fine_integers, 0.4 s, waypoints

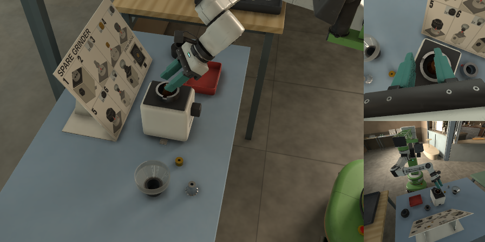R 831 395 229, 57 42 -71, 69 -71 14, 36. Camera 424 1096 981, 30 -58 -75, -89 -46 0
83094,39540,22885,-25240,-11179,-11129,3586

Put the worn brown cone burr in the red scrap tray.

84706,37432,19408,-24822,-8094,-12003,3586
